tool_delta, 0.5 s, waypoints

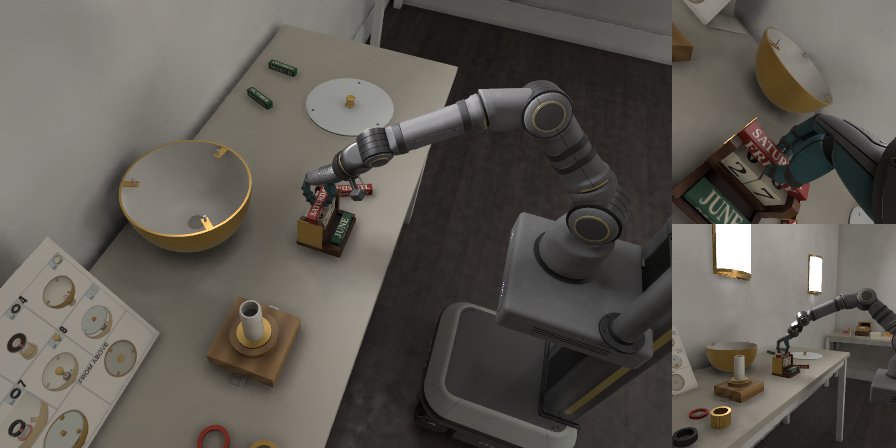R 4 870 736, 0 100 0, -96 0 28, 17, tips 13 23 104, 17 53 105, 3 53 106. Base. Camera 1759, 4 79 61, 100 -5 0

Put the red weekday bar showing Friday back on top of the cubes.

R500500502500502500502t500499500i500502500m500502500 B500500500
